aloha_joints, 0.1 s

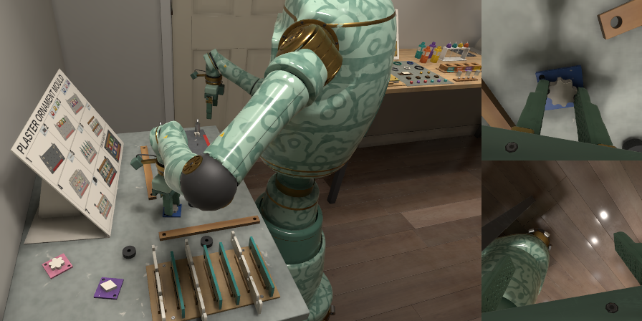R joints 7 5 22 103 134 135 109, 355 -384 -9, 0 0 -100, 0 -100 0, 110. L joints 49 56 -80 117 80 -91 -100, 334 249 20, -1 0 -100, -17 -98 0, 29. Torso joints 376. Base. Camera 109 925 679, 7 -81 -58, -99 -14 8
[0.848, 0.984, -1.405, 2.050, 1.403, -1.581, -1.739, 0.27, 0.125, 0.089, 0.382, 1.789, 2.338, 2.353, 1.899, 1.00, 0.376, 0.000, 0.000, 0.000]

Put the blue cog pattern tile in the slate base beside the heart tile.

[0.860, 0.991, -1.403, 2.068, 1.420, -1.597, -1.719, 0.18, 0.125, 0.089, 0.383, 1.789, 2.338, 2.353, 1.899, 1.00, 0.376, 0.000, 0.000, 0.000]
